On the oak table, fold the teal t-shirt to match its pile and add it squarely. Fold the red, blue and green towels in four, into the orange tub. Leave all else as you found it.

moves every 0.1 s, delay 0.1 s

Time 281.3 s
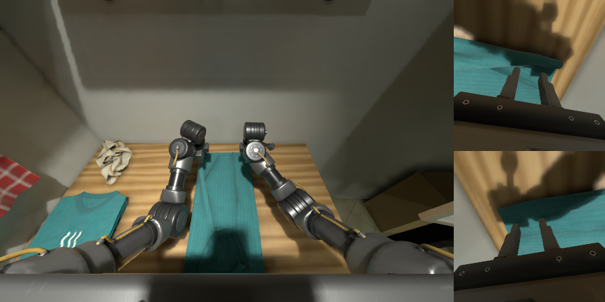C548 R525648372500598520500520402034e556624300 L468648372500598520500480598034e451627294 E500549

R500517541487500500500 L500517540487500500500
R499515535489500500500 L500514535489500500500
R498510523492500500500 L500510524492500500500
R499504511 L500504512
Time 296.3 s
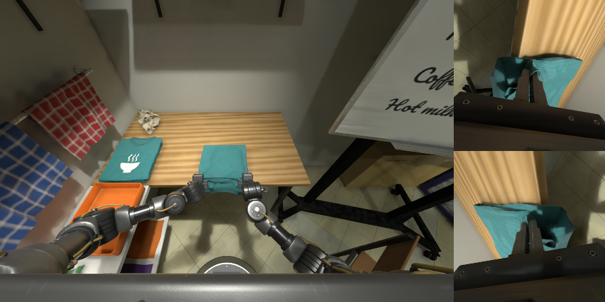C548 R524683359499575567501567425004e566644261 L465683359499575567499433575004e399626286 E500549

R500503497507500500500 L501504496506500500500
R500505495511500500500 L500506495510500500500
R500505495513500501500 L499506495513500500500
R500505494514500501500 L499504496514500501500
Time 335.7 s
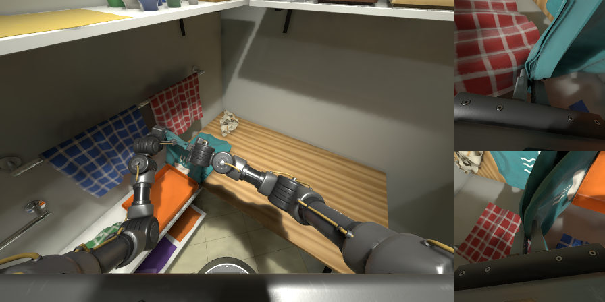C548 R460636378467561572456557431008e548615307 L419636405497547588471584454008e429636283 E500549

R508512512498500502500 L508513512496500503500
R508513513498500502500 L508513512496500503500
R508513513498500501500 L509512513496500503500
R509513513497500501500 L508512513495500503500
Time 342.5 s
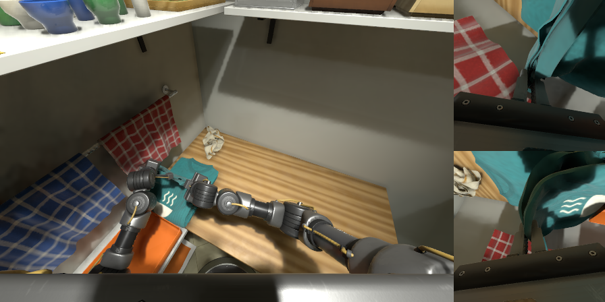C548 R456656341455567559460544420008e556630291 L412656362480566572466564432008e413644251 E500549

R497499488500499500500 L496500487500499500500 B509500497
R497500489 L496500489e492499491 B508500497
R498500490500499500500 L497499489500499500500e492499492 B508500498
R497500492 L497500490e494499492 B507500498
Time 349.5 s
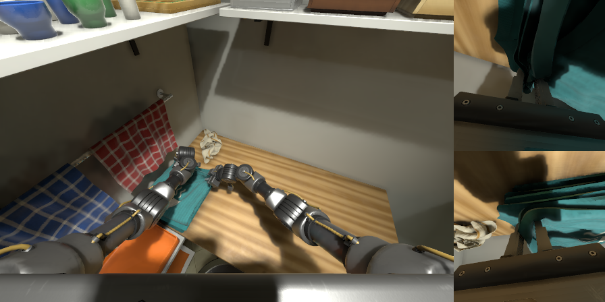C548 R472687367442574535458510410028e554627296 L427687388458586529458510410027e435624300 E500549

R505498509501500500503 L505498510500500500504
R506498511 L506498511
R506499514 L506499513
R506500515 L507499514
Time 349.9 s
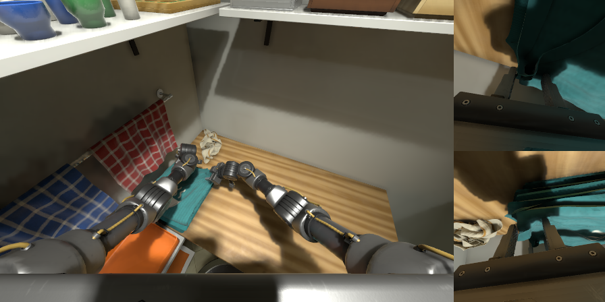C548 R474686371442574536458511410045e554625298 L429687392458586529458510410045e438621304 E500549

R506499513 L506498514
R505493510 L505493510
R503486506 L503486506
R501479502 L501480502
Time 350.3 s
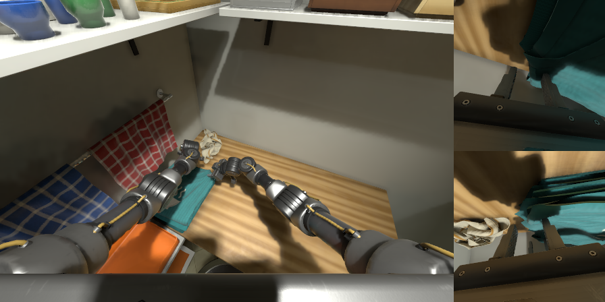C548 R476685376443574536458511410045e553622301 L431686397458586529458510410045e442614309 E500549

R499475498 L498475498
R496470493 L496470493
R495468490 L496469489
R496478492 L497479491
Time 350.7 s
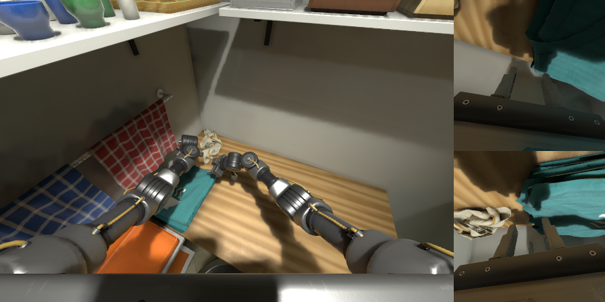C548 R476676375443574536458511410045e556622301 L431676396459586529458510410045e438617308 E500549

L498491496
hold
hold
hold
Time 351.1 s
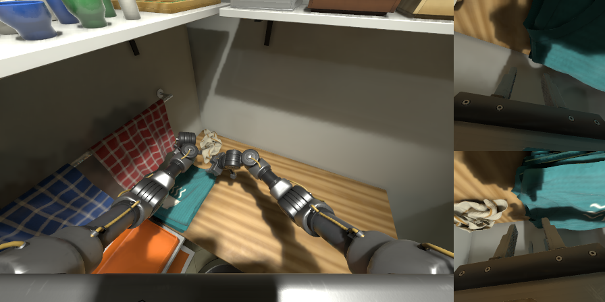C548 R475670374443574536458511410045e557623301 L430670394459586529458510410045e434618307 E500549

L500500499
hold
R499499499
hold
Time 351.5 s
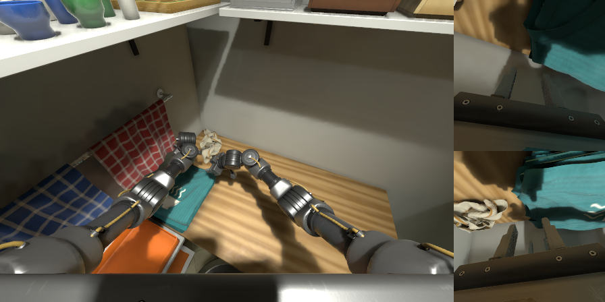C548 R475670374443574536458511410045e557623301 L430670394458586529458510410045e434618307 E500549

hold
hold
hold
R506497501503500499503 L505497497503501499500e492507493
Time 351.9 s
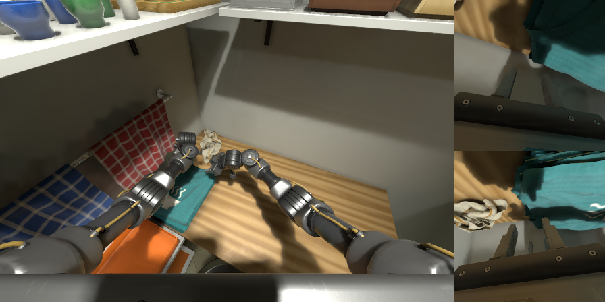C548 R474670373443574536458511410045e557623301 L430670394458586529458510410045e434618307 E500549

R512493503507501498505 L511493495507502497505
R520489505511501496500 L516489492510502496500
R524486505513501496503 L520486491513503495504
R528485506515501496500 L522485489514503495500
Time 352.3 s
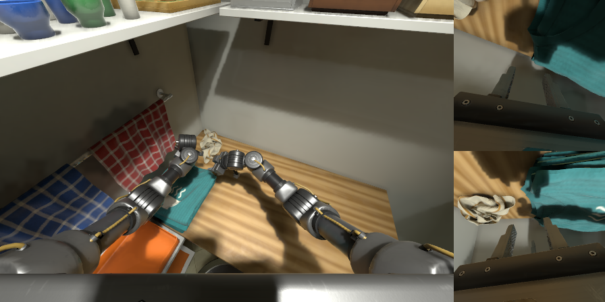C548 R480667375446572544458522412053e562625299 L435667392463584539457521412053e431622302 E500549

R528486506515501496503 L523485489515503494503
R528485507516502495500 L522486490515503494500
R528486507516502495503 L522487490514503494503
R527487507516501496500e531500492 L522487490514503495500
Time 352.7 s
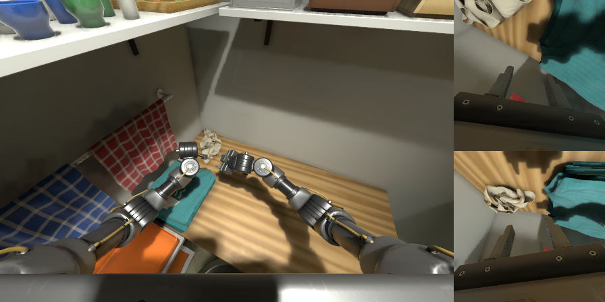C548 R491661377451564559458542420059e574627295 L444661388472577557456542421059e425628295 E500549

R527488508515501496503 L523487490515503495503
R528489507515501496500 L524489489515503495500
R528490506515502496503 L523490490514503495503
R528491507516502496500 L522491490514503494500
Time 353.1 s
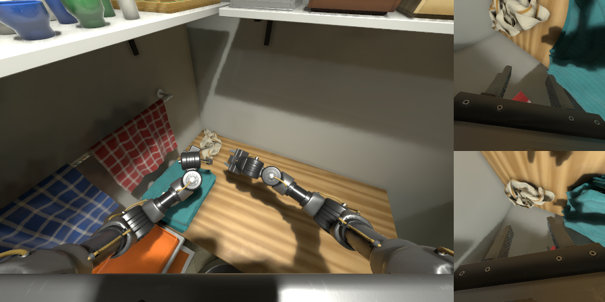C548 R502656380456553572460561431065e585627291 L453656383480566572456560433065e423632288 E500549

R527492507516501496503 L522492490515503494503
R527493507515501496500 L522493489515504495500
R527495507515502495503 L522495489515504495503e499508482
R527496507516502495500 L522496490514503495500e499507484
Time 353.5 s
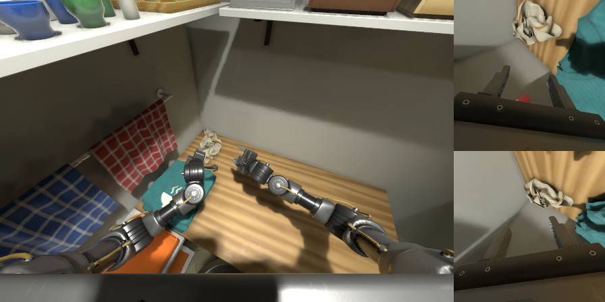C548 R514653383460539583463576447071e594627287 L462653379488551585459575449071e424637280 E500549

R528497507516502496503 L522497490514503494503
R528497507515501496500 L523497490515503494500
R528497507515501496503 L523497490515503494503
R527496507516502496500 L522496490515503495500
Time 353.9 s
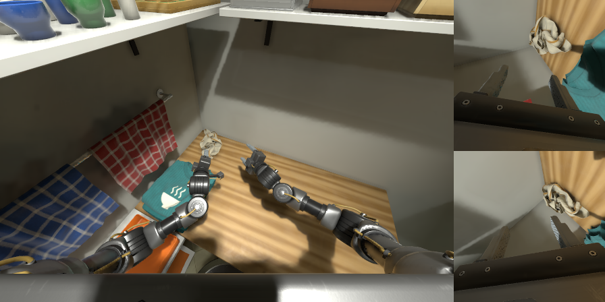C548 R525652386464523590468588465077e598628283 L471652375495534594464587467077e424640274 E500549

R528497508516502495503 L522497489515503495503
R528497507515502495500 L523496489515504494500
R528497507515502496503 L523497490514504494503
R527497507516501496500 L523496490514503495500e511502495
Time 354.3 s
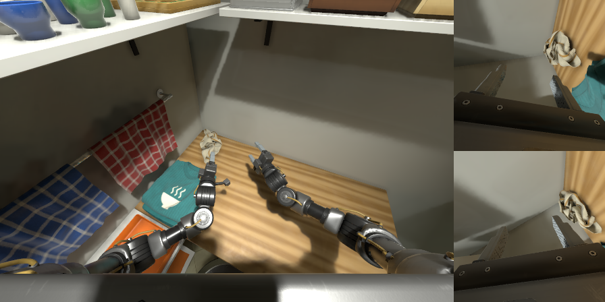C548 R536650389467505594473595485083e601628280 L480650371502514599470595487083e427642268 E500549

R527496507516501496503 L522496490515503495503
R528496507515502496500 L522497490515503494500
R528497507515502496503 L522497490514503494503
R527496507515502495500 L523497489514503495500
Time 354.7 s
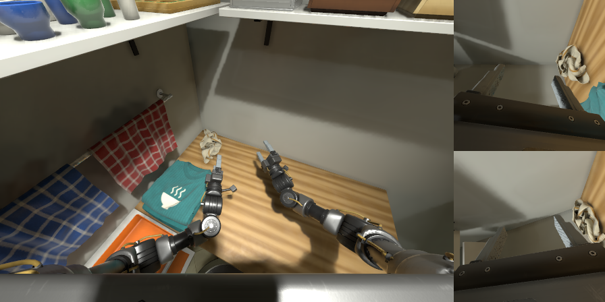C548 R547649391468487594479598506089e600629279 L489649367506494600478597507089e432643266 E500549

R526496506515501495500 L521497489514503495500
R521497505512501497500 L517498491512503496500
R515499504509501498500 L512498494508502497500
R508499502 L506499497504501498500
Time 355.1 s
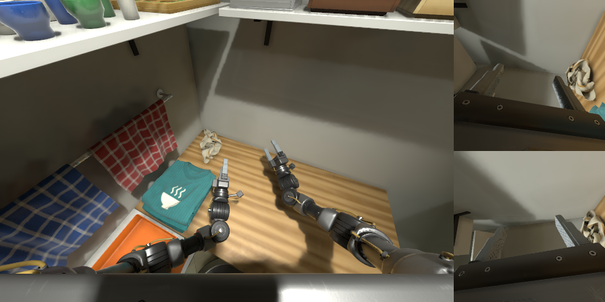C548 R557648394468472591485596525089e596630281 L497648363509476597484596525089e441643264 E500549

hold
L500500500
hold
hold
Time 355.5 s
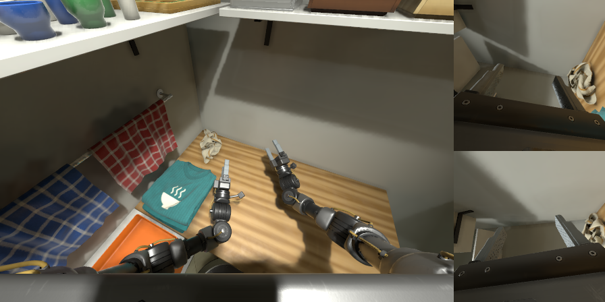C548 R558648394469469590485595527089e594630282 L498648362510474596486595527089e444643264 E500549

hold
hold
R500501501
hold
hold
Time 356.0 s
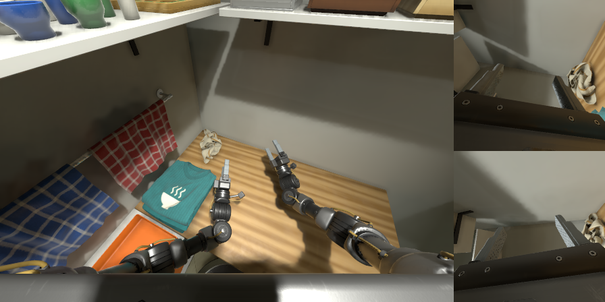C548 R558648394469470590485595527089e594630282 L498648362509474596486595527089e444643264 E500549

hold
hold
B499500507
B499500518
B498500532
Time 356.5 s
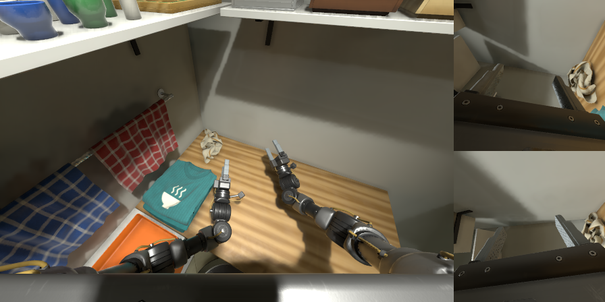C548 R558648394469470590485595527089e594630281 L498648362509474596486595527089e444643264 E500549

R498499500 L498500500 B496500544
R497499500 B495500555
L498499499 B495500562
R498500500 B495500569
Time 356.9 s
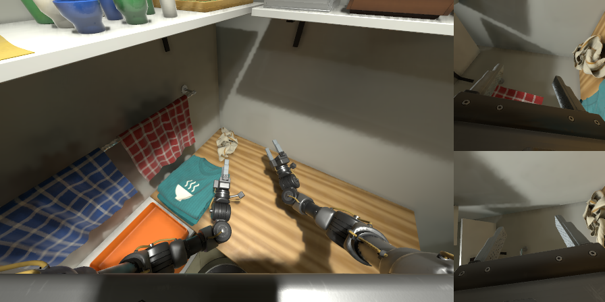C548 R558648394469470590485595527089e595630280 L498648362509474596486595527089e445643266 E500549

L499500500 B494500573
B494500576
B494500575
B494500571
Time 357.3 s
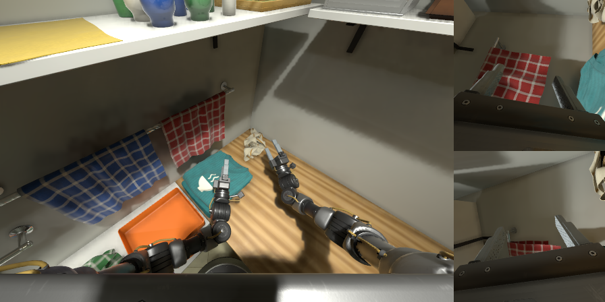C548 R558648394469470590485595527089e595630280 L497648362509474596486595527089e445643266 E500549

B494500565
B495500558
B496500548
R501500500 L501500500 B497500538
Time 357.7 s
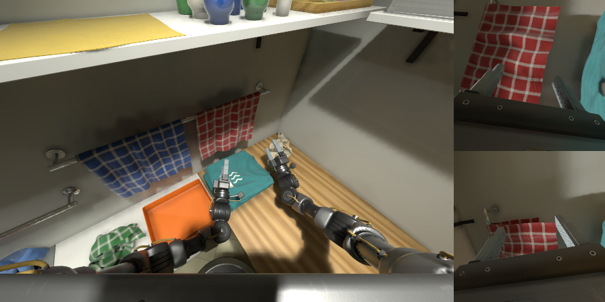C548 R558648394469470590485595527089e594630281 L497648363510474596486595527089e444643265 E500549

R502500500 L501500500 B498500525
B499500512
R503500499 L502500500
hold
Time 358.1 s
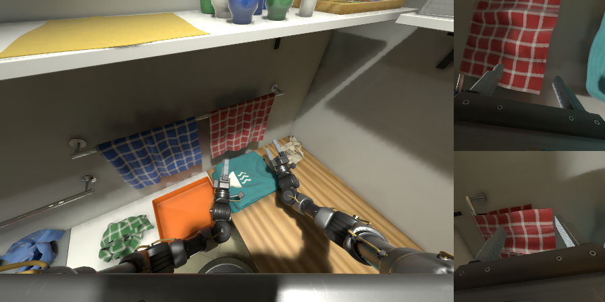C548 R558648394469470590485595527089e594630282 L498648362510474596486595527089e444643264 E500549

hold
hold
hold
R496500504 L496499505
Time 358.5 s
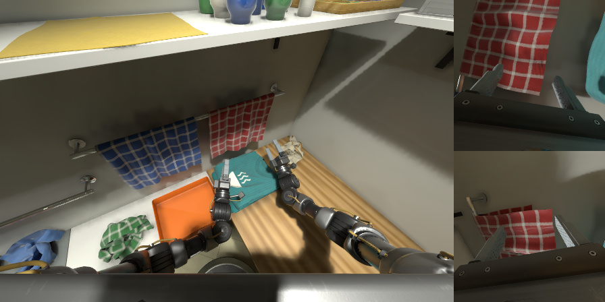C548 R558648394469470590485595527089e594630282 L498648363509474596486595527089e444643264 E500549

R492500509501500500500 L493498510501500501500
R487500515502499501500 L490496517502499501500
R484500519 L487496521502499501500
R484499521502499501500 L486496523
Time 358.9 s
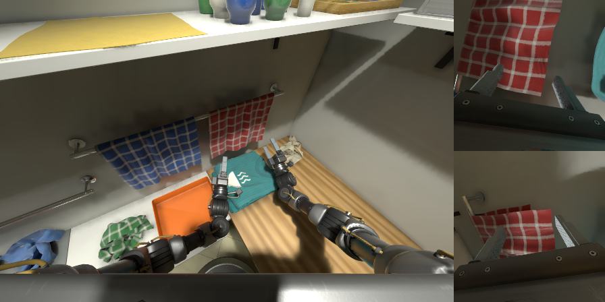C548 R555648398468468589485595529089e588630285 L495647367509472596485595529089e443642266 E500549

R485500521 L486495523501500501500
R487499518 L489495520501500501500
R490497517 L489496517
R491497516 L491496515
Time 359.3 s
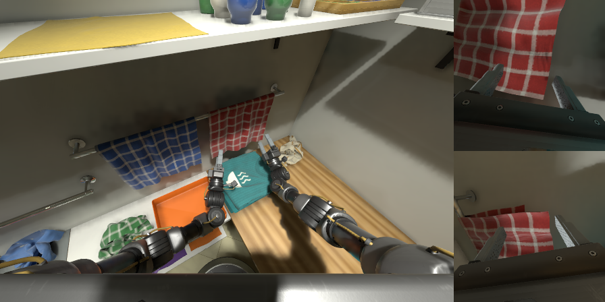C548 R549648406468466588484594530089e575628294 L490645376509471595484594530089e442641272 E500549

R492496515 L492496514
R494496512 L493496512
R496497509 L495498509
R497498505
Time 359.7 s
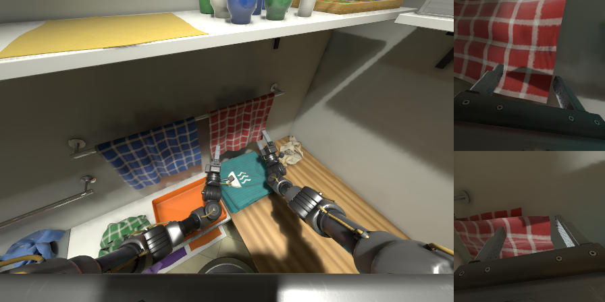C548 R547646412468466588484594530089e567623300 L487644381509471595484594530089e440639275 E500549

L500499501
hold
hold
hold
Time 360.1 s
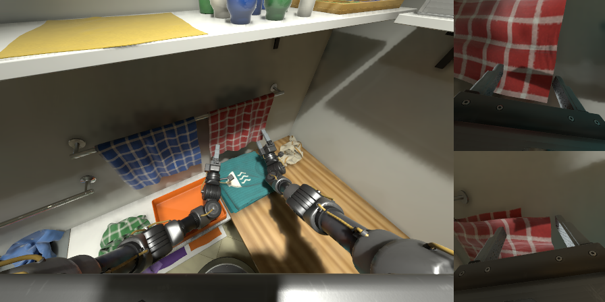C548 R546646413468466589484594530089e565622302 L487644382509471595483594530089e440639276 E500549

hold
hold
hold
hold
hold
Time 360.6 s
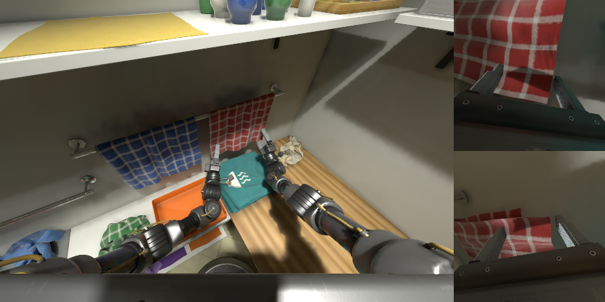C548 R546646413468466589484594530089e565622302 L487644382509471595483594530089e440639276 E500549

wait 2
R500499500500500500487 L500499500500500500487
R500498501500500500471 L500498501500500500471
R499498502 L499498501
R499498502500500500460 L499498502500500500460
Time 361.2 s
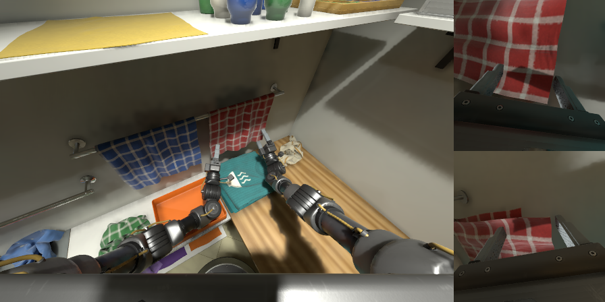C548 R546646413468466589484594530088e565622302 L487643382509471595483594530085e440639276 E500549

R499499501500500500470 L499499502500500500490
R499501501500500500468 L499500501500500500490
R500502501 L499502500500500500482
R499503501500500500484 L499503500500500500469
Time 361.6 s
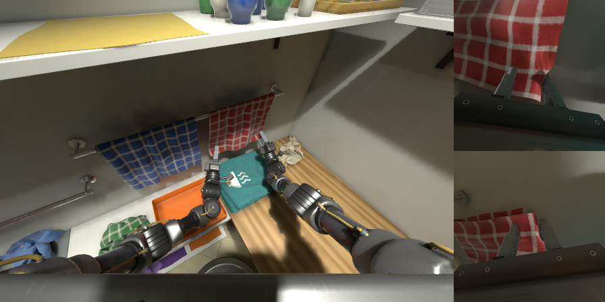C548 R546646413468466589484594530030e564621302 L486643383509471595483594530045e440639276 E500549

R500504501 L499504501
R499504501500500500486 L499505502500500500484
R499505502 L499505502
R499505502 L500504501
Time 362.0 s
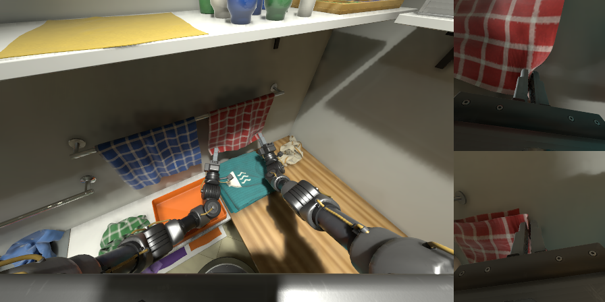C548 R546647414468466589484594530002e562619304 L486645383509471595483594530002e440639277 E500549

L500503501
hold
hold
hold
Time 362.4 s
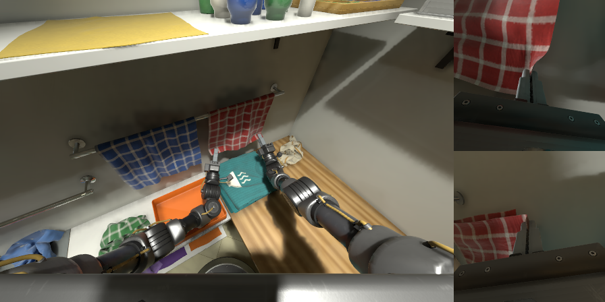C548 R545648414468466589484594530002e561617306 L486646384509471595484594530002e441639277 E500549

hold
hold
hold
R504497499499500498500e505507493 L502496496e497500501
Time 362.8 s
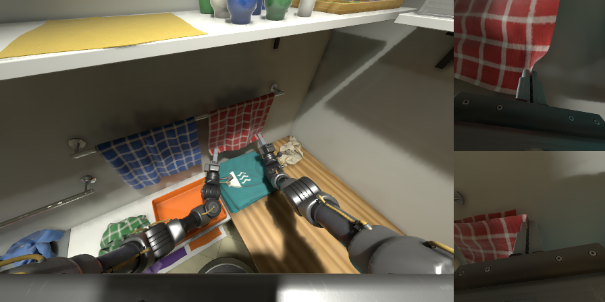C548 R545648414468467589484594530002e561617306 L486646384509471595483594530002e441639277 E500549

R505491495500500499500e515517483 L504492492500500499500e494501499
R506483489 L506487488499500499500
R506478484 L508483485
R507475481499500501500 L508478485499501499500
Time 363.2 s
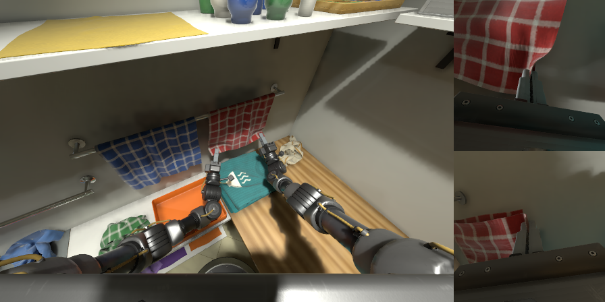C548 R547645413467468589485595529002e568623301 L487643381509472596484594529002e439639276 E500549

R508473482498500500500 L508475486499503499500
R507469483498500499500 L507471487498505499500
R506467485498499498500 L505470488498505499500
R505466486498499498500 L505468489498505499500e480497504
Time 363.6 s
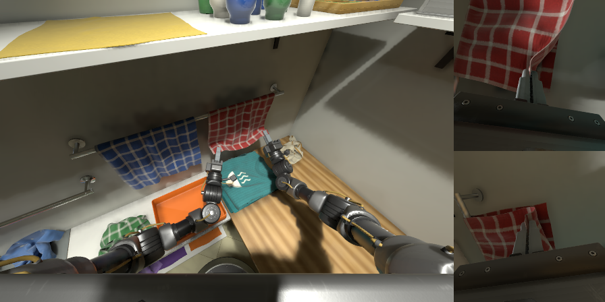C548 R550634406468469590485595527002e592623293 L490633376512474596486595528002e432640274 E500549

R506465487498499499500 L506467489498505499500
R508463487498500499500 L507465489498506499500
R509461487 L507463488499506499500
R510460487 L508461487499506499500
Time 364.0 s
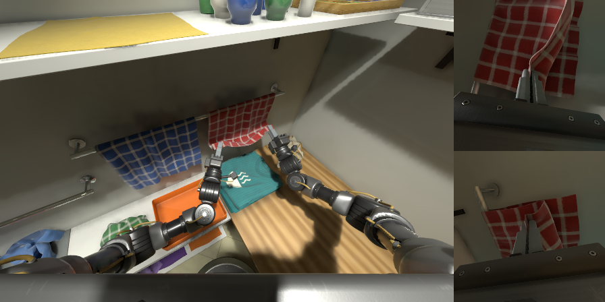C548 R553620401467473591487596524002e609617290 L493620371518477596489596525002e426639275 E500549

R510460487500499499500 L508461486499506499500e493496509
R511460488499499499500 L508460487499506500500e494495511
R511460488 L508460488500506500500e497494512
R511460489499500500500 L508459490500506499500e501493513
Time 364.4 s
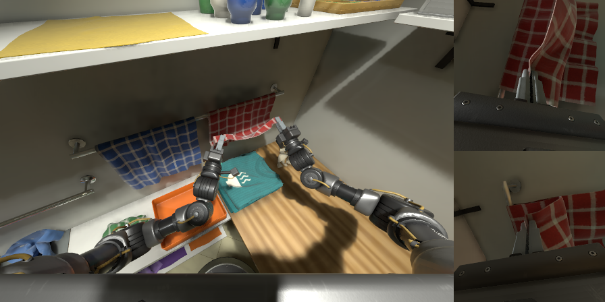C548 R557604395467474591488597523002e621609287 L496604366526479594492597524002e423637278 E500549

R511459489 L507459492499506499500e502492515
R510460490499500499500 L505460495499505500500e504491518
R508461490 L504461498500504500500e506490519
R508462491 L503462500500503499500e508489520
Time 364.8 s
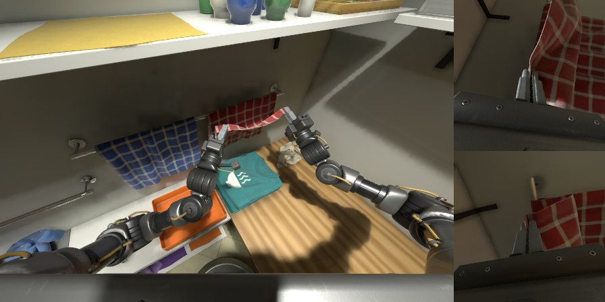C548 R561588391467476591488597522002e630601285 L499589362533479592494597524002e424635284 E500549

R508463491 L503463501500503499500
R507464491e515477498 L502464501500503500500
R506463491e514476499 L502463501500503500500
R506463491 L503463501
